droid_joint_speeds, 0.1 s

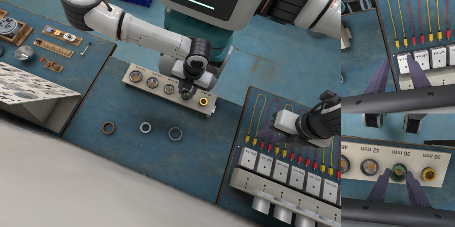R joints 99 1 -101 106 -84 77 -77, 309 63 82, 0 0 -100, 0 100 0, 39. L joints 122 78 -115 114 -81 94 -145, 380 385 162, 0 0 -100, 1 100 0, 43. Torso joints 336. Base. Camera 600 97 720, -27 -8 -96, -41 91 4

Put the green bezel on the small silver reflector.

[0.00, -0.01, 0.00, -0.01, 0.00, 0.00, 0.00, 0.77, 0.00, 0.01, 0.00, 0.00, 0.00, 0.00, -0.01, 0.66, 0.001, 0.000, 0.000, 0.00]
